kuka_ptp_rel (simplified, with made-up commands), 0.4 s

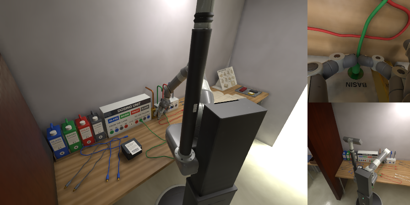R joints 22 62 27 85 -39 40 -113, 697 2 49, 9 13 -99, -46 88 7, 0, tips 0 -15 160, 30 95 176, 0 8 162, -30 95 176. Torso joints 862. Base. Camera -442 389 841, 85 -21 -48, -25 -97 -1

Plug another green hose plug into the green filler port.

PTP_REL {A1 0.10, A2 -0.26, A3 0.17, A4 0.22, A5 0.03, A6 0.01, A7 -0.11}
SET_base({forward 0.2, left 0.0, turn_left 0.04})
